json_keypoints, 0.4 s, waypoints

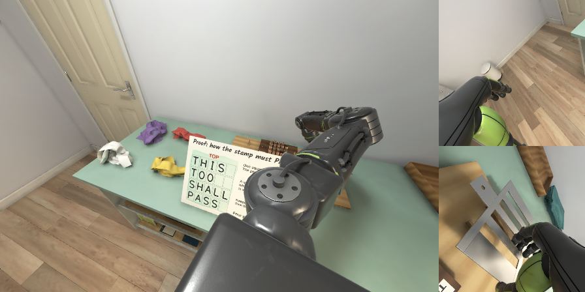R -97 -735 86, -7 36 -93, -96 -29 -4, 62, tips 14 10 124, 21 86 125, 4 88 125, -13 81 121, -28 82 109. L 524 267 375, 0 0 -100, -100 0 0, 96, tips 15 12 123, 21 -106 124, 4 -106 125, -13 -107 122, -28 -104 102. Base. Head -60 40. Camera 62 -76 614, 38 -66 -65, -87 -50 0
{"right": {"points": [-88.0, -778.1, 197.6, -57.8, -722.5, 87.8, -135.9, -746.5, 84.6], "thumb": [14.4, 10.1, 123.9], "index": [20.9, 86.0, 125.2], "middle": [3.5, 87.8, 125.0], "ring": [-12.9, 80.9, 121.4], "little": [-27.6, 82.3, 109.0]}, "left": {"points": [523.9, 267.2, 494.5, 465.8, 267.2, 374.6, 581.8, 267.1, 374.5], "thumb": [15.1, 12.0, 123.1], "index": [21.1, -105.7, 124.2], "middle": [4.0, -106.2, 125.3], "ring": [-12.5, -106.9, 121.5], "little": [-28.1, -104.4, 102.2]}, "base": [0.0, 0.0, 0.000], "head": [-1.052, 0.701]}

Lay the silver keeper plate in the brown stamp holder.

{"right": {"points": [-23.9, -774.5, 204.1, -26.7, -716.2, 94.0, -76.4, -761.5, 91.8], "thumb": [15.4, 33.1, 120.5], "index": [20.3, 73.0, 124.4], "middle": [3.8, 77.8, 123.8], "ring": [-12.8, 80.4, 121.5]}, "left": {"points": [524.3, 266.8, 494.4, 466.2, 266.9, 374.4, 582.2, 266.8, 374.3]}, "base": [0.1, 0.0, 0.000], "head": [-1.050, 0.700]}
